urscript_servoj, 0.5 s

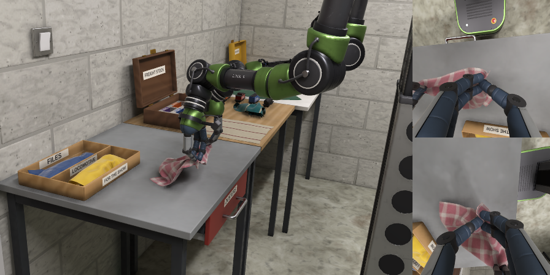R joints -27 -2 85 -21 -45 -138, 479 -37 908, 2 12 -99, -100 6 -2, 0, tips 0 -6 145, 12 6 147, -12 6 146. L joints -19 2 84 -28 -90 -79, 452 121 914, -3 -19 -98, 16 97 -19, 0, tips 0 5 145, 12 -4 146, -12 -4 147. Torso joints 845. Base. Camera 12 1216 1381, 33 -89 -33, -93 -37 5
servoj([-0.4659, -0.0356, 1.4760, -0.3592, -0.7851, -2.4062]) # right
rq_move(255) # right
set_thumb([0.000, -0.006, 0.145]) # right
set_index([0.012, 0.006, 0.147]) # right
set_middle([-0.012, 0.006, 0.146]) # right
servoj([-0.3313, 0.0294, 1.4590, -0.4974, -1.5763, -1.3875]) # left
rq_move(255) # left
set_thumb([0.000, 0.005, 0.145]) # left
set_index([0.012, -0.004, 0.146]) # left
set_middle([-0.012, -0.004, 0.147]) # left
set_torso([0.845])
set_base([0.000, 0.000, 0.0000])

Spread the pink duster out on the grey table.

servoj([-0.4956, -0.0588, 1.4209, -0.4057, -0.7356, -2.3201]) # right
set_thumb([0.000, 0.010, 0.137]) # right
set_index([0.012, -0.007, 0.141]) # right
set_middle([-0.012, -0.007, 0.140]) # right
servoj([-0.3558, -0.0039, 1.4075, -0.5085, -1.5390, -1.2954]) # left
set_thumb([0.000, -0.009, 0.137]) # left
set_index([0.012, 0.006, 0.141]) # left
set_middle([-0.012, 0.008, 0.140]) # left
